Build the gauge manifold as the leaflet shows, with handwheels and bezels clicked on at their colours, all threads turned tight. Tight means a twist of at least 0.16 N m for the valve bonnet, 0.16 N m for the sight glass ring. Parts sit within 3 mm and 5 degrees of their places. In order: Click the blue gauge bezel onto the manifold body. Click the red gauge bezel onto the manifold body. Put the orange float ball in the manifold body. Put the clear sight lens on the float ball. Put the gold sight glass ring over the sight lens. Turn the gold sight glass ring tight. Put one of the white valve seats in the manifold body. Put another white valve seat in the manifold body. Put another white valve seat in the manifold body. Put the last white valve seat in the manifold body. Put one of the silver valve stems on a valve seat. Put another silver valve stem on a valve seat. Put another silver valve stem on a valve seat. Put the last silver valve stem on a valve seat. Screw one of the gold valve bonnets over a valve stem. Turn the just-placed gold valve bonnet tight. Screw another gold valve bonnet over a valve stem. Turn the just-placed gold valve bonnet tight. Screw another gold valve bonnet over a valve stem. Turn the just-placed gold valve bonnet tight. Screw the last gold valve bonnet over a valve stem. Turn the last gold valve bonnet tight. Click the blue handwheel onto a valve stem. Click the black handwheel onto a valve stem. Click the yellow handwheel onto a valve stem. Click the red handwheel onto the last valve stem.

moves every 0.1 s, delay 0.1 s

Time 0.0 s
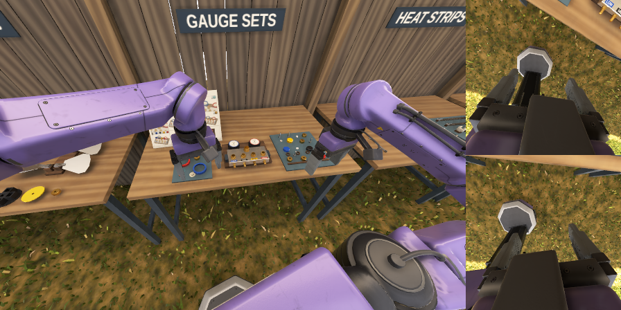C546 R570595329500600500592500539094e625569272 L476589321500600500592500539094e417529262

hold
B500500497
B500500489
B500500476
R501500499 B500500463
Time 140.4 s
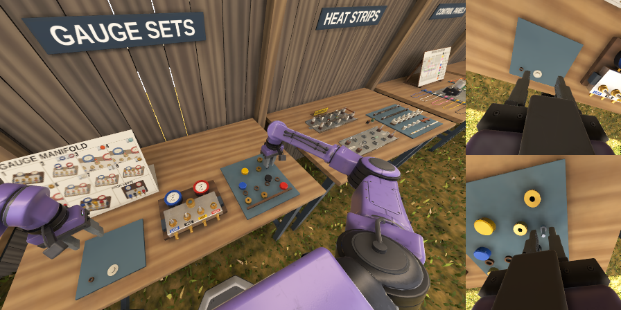C546 R545654380500600500591500541023e597589315 L391627287500600500583500556050e369562207

hold
hold
hold
R500500500500500500478
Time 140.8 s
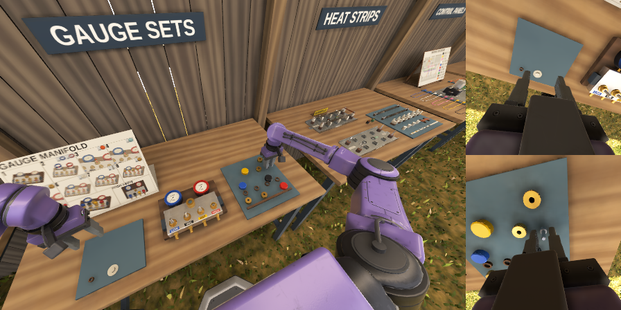C546 R545655380500600500591500542023e597589315 L391627287500600500583500556050e369562207

hold
hold
hold
R499494499
R499483499
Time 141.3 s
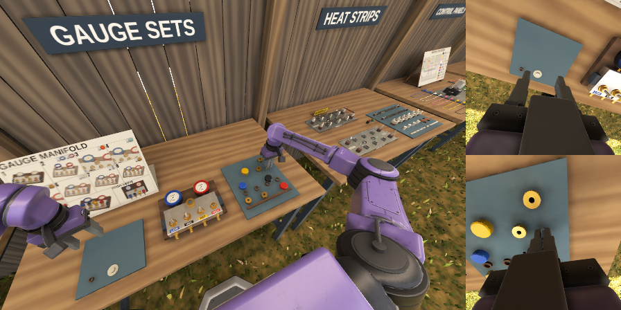C546 R545655380500600500591500541007e597589315 L391627287500600500583500556050e369562207

R494468495e502494500
R487454489
R478451480
R468456471
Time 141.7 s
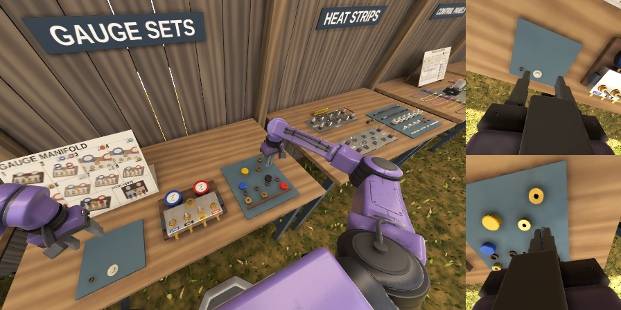C546 R542644378500600501591500541007e598586315 L391627287500600500583500556050e368562207

R460468463
R453478459e490497508
R451487457
R450494456
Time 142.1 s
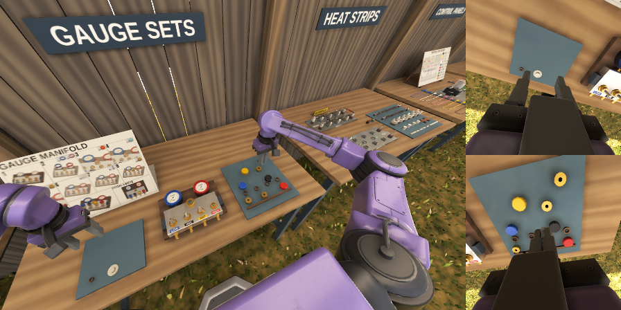C546 R529632366500600501591500541007e596584317 L391628287500600500583500556050e369562207

R450498455
R450499455e477502514
R450500455e470503516
R450500455e467504516
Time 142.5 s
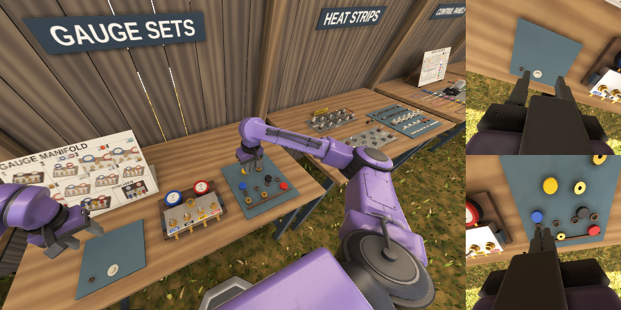C546 R511631350500600501591500541007e588584322 L391628287500600500583500556050e369562207

R450501456e464503516
R450502456e461503515
R452505458e457502514
R456508460e458504511
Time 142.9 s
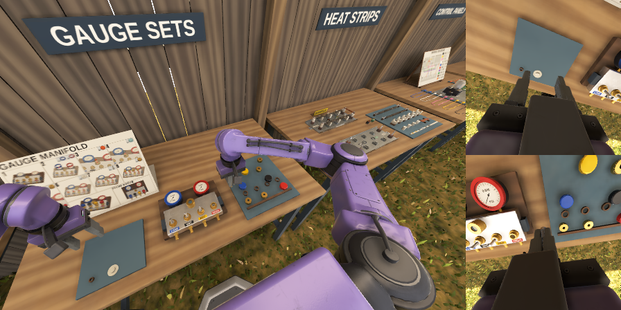C546 R493632335500600500591500541007e574585328 L391628287500600500583500556050e369562207

R464511467e464507507
R473514476
R484515485
R493513493
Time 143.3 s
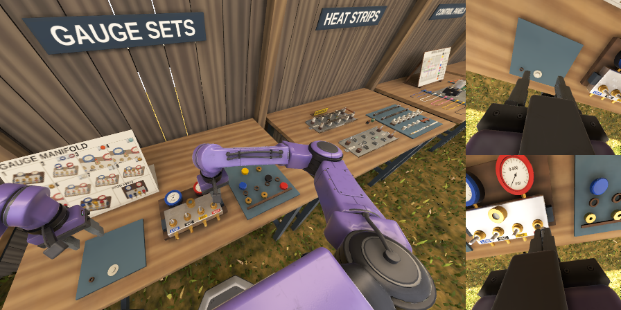C546 R481636324500600500591500541007e564587330 L392628287500600500583500556050e369562207

R498508498
R500504500
R500502500
hold
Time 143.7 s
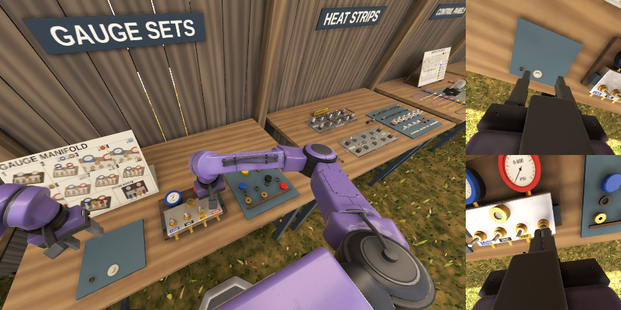C546 R480639323500600500591500541007e563589330 L391628287500600500583500556050e369562207

hold
hold
R501502501
R501504501
R500506500
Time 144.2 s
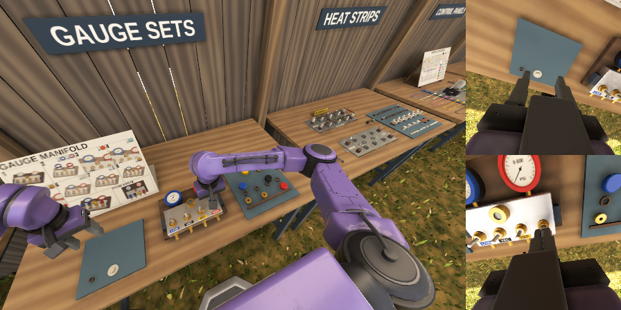C546 R480640323500600500591500541007e564589330 L391628287500600500583500556050e369562207

R500506500
R500505500
hold
hold
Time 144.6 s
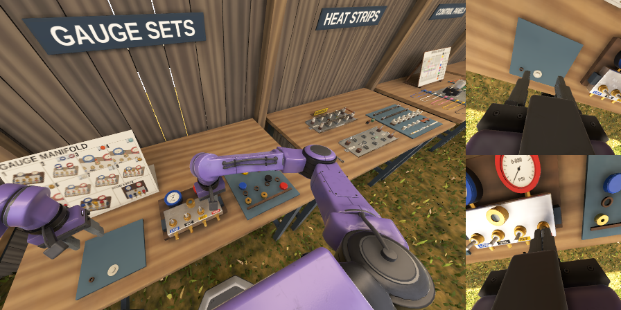C546 R480642323500600500591500541007e564590329 L391628287500600500583500556050e369562207

hold
R500502500
R500504500
R500506500
R500505500
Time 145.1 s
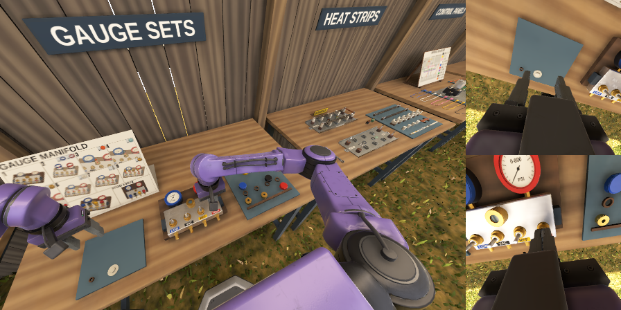C546 R480643323500600500591500541007e564590329 L391628287500600500583500556050e369562207

hold
hold
R500501500500500500533
hold
